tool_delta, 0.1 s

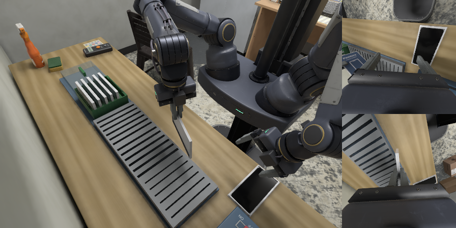R 28 470 439, 10 100 -3, 95 -8 31, 6. L 248 516 315, -30 89 35, 57 46 -68, 103. Base. Camera 1449, 1 73 68, 100 -2 0

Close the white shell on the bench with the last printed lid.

R485532506494493541494 L499484492510500500500 B500500500
